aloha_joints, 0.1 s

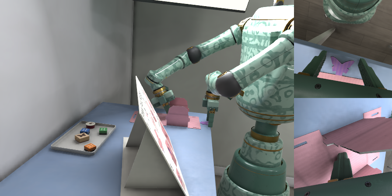R joints 65 15 -86 52 129 -101 -13, 446 -94 16, -47 23 -85, -85 15 50, 0. L joints 59 4 -102 101 83 -101 124, 261 -48 12, 0 0 -100, 17 99 0, 72. Torso joints 377. Base. Camera 637 1104 467, -5 -96 -29, -100 4 5
[1.031, 0.067, -1.789, 1.755, 1.448, -1.770, 2.171, 0.65, 1.136, 0.258, -1.493, 0.907, 2.244, -1.770, -0.226, 0.00, 0.377, 0.000, 0.000, 0.000]

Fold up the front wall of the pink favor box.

[1.029, 0.068, -1.788, 1.751, 1.445, -1.767, 2.175, 0.45, 1.132, 0.257, -1.494, 0.904, 2.239, -1.765, -0.230, 0.00, 0.377, 0.000, 0.000, 0.000]
